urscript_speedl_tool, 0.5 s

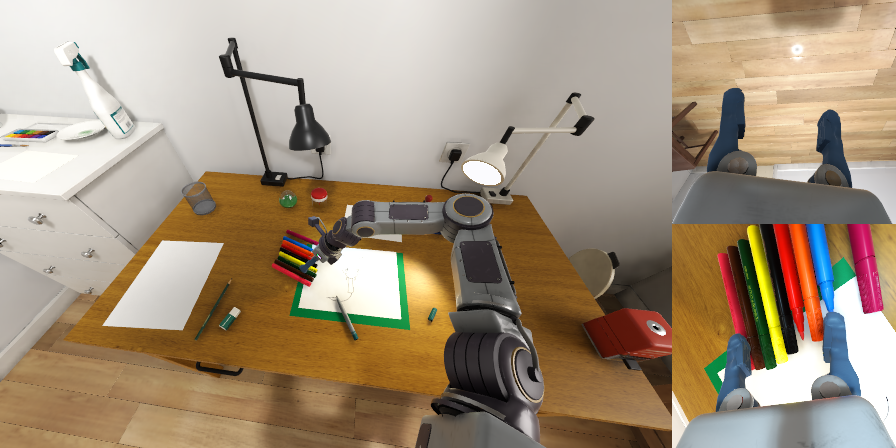R -74 589 371, -58 81 5, 44 26 86, 72. L -251 392 -139, 0 100 6, 90 3 -44, 72. Base. Head -60 49. Camera 1367, 0 75 66, 100 0 0

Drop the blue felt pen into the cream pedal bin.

speedl(in_tool([0.076, 0.004, 0.049, 0.00, 0.00, 0.00]), a=5) # right
rq_move(0) # right
speedl(in_tool([0.000, 0.000, 0.000, 0.00, 0.00, 0.00]), a=5) # left
rq_move(0) # left
set_base([0.000, 0.000, 0.000])
set_head([0.00, 0.00])
